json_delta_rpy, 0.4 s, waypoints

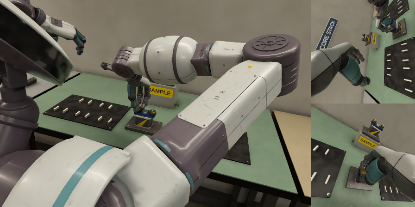R 724 -7 956, 1 -1 -100, 98 -19 1, 15, tips 17 41 152, 34 74 154, 9 78 154. L 685 298 1144, 50 27 -82, -65 75 -15, 68, tips 22 -14 154, 30 -102 155, 6 -102 155. Base. Camera -98 -341 1412, 86 27 -44, 34 -94 9

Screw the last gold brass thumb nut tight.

{"right": {"position": {"x": 0.5, "y": -1.2, "z": 2.0}, "rotation": {"roll": 0.1, "pitch": 0.5, "yaw": 0.1}, "grip": 0.02, "thumb": {"thumb_x": 0.0, "thumb_y": -1.2, "thumb_z": 0.0}, "index": {"index_x": 0.0, "index_y": 1.1, "index_z": 0.1}, "middle": {"middle_x": 0.1, "middle_y": 1.1, "middle_z": 0.1}}, "left": {"position": {"x": -0.3, "y": -0.4, "z": 0.1}, "thumb": {"thumb_x": 0.0, "thumb_y": -0.1, "thumb_z": 0.0}, "index": {"index_x": 0.0, "index_y": -0.2, "index_z": 0.0}, "middle": {"middle_x": 0.0, "middle_y": -0.7, "middle_z": 0.0}}, "base": {"forward": -0.1, "left": 0.0, "turn_left": 0.0}}
